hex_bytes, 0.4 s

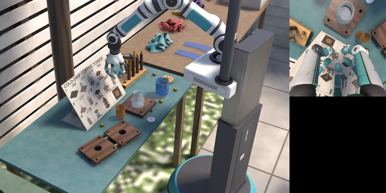R -167 1218 1890, 0 100 0, -80 0 -60, 41, tips 0 -28 146, 27 -9 146, 17 23 147, -17 23 146, -27 -9 147. Base. Camera 1438, 0 59 81, 100 0 0

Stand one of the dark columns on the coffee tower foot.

74170B6CF80980681CBD1800800800800800800800800800800800800800800800800800800
